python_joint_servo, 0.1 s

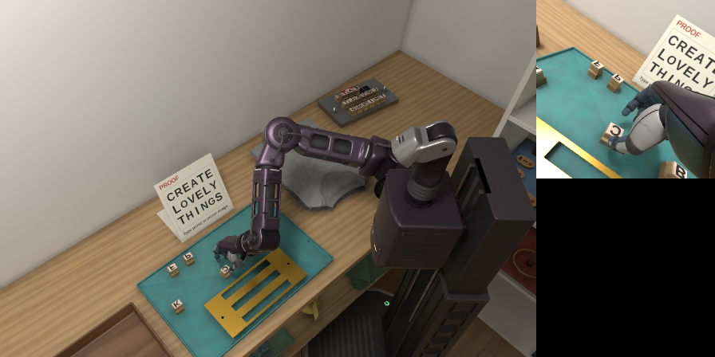R joints 106 9 -126 105 60 -75 152, 518 9 59, 17 20 -96, 76 -65 0, 22, tips 13 16 105, 13 63 106, 6 37 62, -8 34 55, -18 32 50. Torso joints 593. Base. Camera 384 696 1246, 1 -65 -76, -100 -3 1
arm.servo_j([1.857, 0.153, -2.192, 1.840, 1.055, -1.303, 2.646])
arm.gripper.move(0.022)
arm.move_thumb(0.013, 0.016, 0.105)
arm.move_index(0.013, 0.063, 0.106)
arm.move_middle(0.006, 0.037, 0.062)
arm.move_ring(-0.008, 0.034, 0.055)
arm.move_little(-0.018, 0.032, 0.050)
torso.move(0.593)
base.move(0.000, 0.000, 0.000)

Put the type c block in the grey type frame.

arm.servo_j([1.853, 0.151, -2.191, 1.839, 1.050, -1.304, 2.648])
arm.move_little(-0.018, 0.032, 0.049)
